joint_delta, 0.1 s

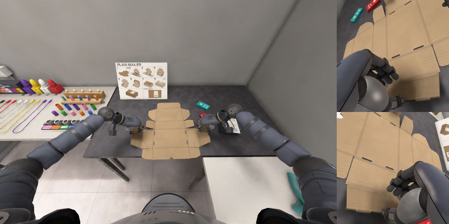R joints 37 48 -47 89 85 -64 -52, 515 -225 67, 0 -2 -100, 28 96 -2, 28, tips 13 22 125, 21 65 126, 4 65 125, -12 66 122, -28 68 109. L joints 36 48 -49 94 81 -60 -43, 502 198 67, -1 1 -100, -33 94 1, 28, tips 13 -22 125, 21 -65 125, 4 -65 125, -12 -66 122, -28 -68 109. Torso joints 812. Base. Head 0 48. Camera 127 0 672, 67 0 -74, 0 -100 0

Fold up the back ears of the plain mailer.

R547467454510420453588483t506520495m500500500l500500500 L550459456501422438585484t506479496i500501500m500500500l500500500 B500500500
